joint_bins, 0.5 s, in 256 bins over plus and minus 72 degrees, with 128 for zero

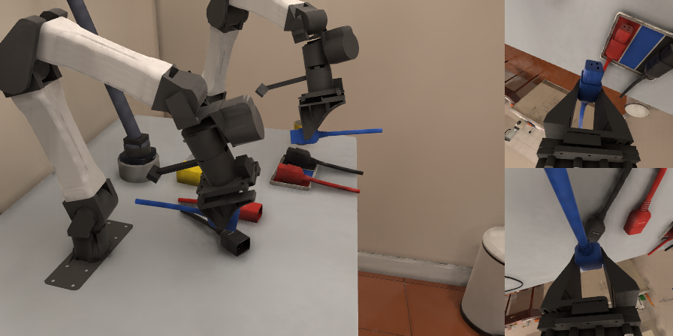R joints 9 -16 127 47 81 4, 298 -232 885, 34 21 -92, -14 97 17, 38. L joints 28 18 83 56 80 34, 402 62 939, 27 -33 -90, -3 94 -35, 29. Camera 523 -865 1358, -23 85 -48, 96 27 2

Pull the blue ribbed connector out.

107 150 132 95 128 93 94 127 148 115 156 142 114 65
